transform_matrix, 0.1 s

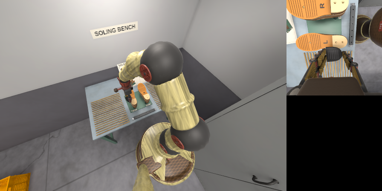R 489 100 211, 1 1 -100, -100 1 -1, 56. Base. Camera 39 164 956, 48 -22 -85, -41 -91 0
matrix: -0.008 -1.000 0.007 0.489 -1.000 0.008 0.006 0.100 -0.006 -0.007 -1.000 0.211; gripper: 0.056
base: 0.000 0.000 0.000

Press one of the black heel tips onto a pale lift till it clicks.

matrix: -0.008 -1.000 -0.002 0.467 -1.000 0.008 -0.004 0.067 0.004 0.002 -1.000 0.202; gripper: 0.050
